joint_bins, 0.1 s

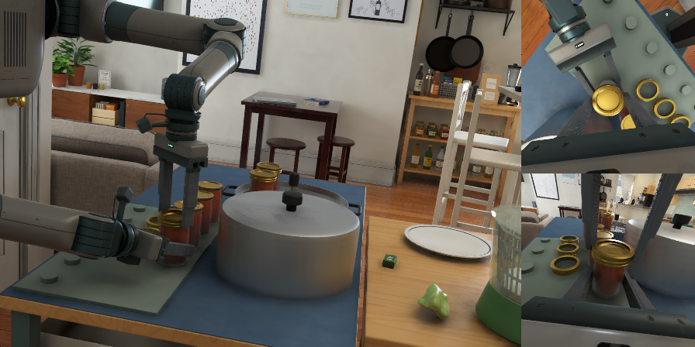R joints 49 22 -75 72 -51 43 -87, 610 98 42, -5 94 -34, 100 5 0, 65. L joints 88 24 -105 95 87 -74 -32, 610 92 113, 0 0 -100, -97 23 0, 74. Torso joints 853. Base. Camera 1390 -833 535, -51 82 -25, 83 55 10

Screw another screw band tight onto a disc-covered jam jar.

128 128 128 128 128 128 128 113 128 129 127 129 127 130 88 135 128 128 128 128
